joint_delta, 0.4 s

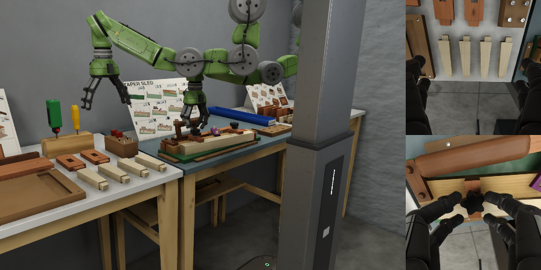R joints -54 -3 60 47 133 130 -73, 349 175 117, 0 0 -100, -17 -99 0, 30, tips 19 -23 147, 18 23 146, -18 23 147, -18 -23 147. L joints 45 2 73 43 74 -164 119, 409 529 244, 0 0 -100, 0 -100 0, 126, tips 18 74 147, 18 -74 147, -18 -74 147, -18 74 147. Torso joints 836. Base. Camera -595 1023 436, 70 -66 -27, -69 -73 1

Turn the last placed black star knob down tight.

R500486565423524461020499i500499500m500500500r500500500 B500500500
